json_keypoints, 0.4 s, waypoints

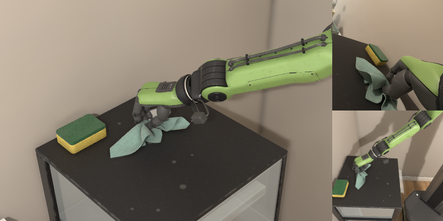R 505 -466 20, 28 -22 -94, 92 -24 33, 0, tips 16 39 124, 21 56 125, 3 49 126, -12 47 122. Camera 404 523 768, 5 -81 -58, -100 -4 -2
{"arm": {"points": [472.1, -439.3, 131.8, 496.0, -463.5, 16.3, 514.3, -468.3, 22.8], "thumb": [16.2, 39.4, 123.5], "index": [20.7, 55.8, 124.9], "middle": [3.0, 49.1, 126.2], "ring": [-12.5, 47.3, 121.9]}}

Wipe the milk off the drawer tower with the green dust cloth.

{"arm": {"points": [462.2, -488.2, 126.7, 484.0, -514.3, 11.1, 501.9, -520.4, 17.6], "thumb": [16.7, 54.5, 118.2], "index": [20.6, 47.5, 122.1], "middle": [4.7, 41.6, 123.0], "ring": [-12.5, 48.2, 121.9]}}
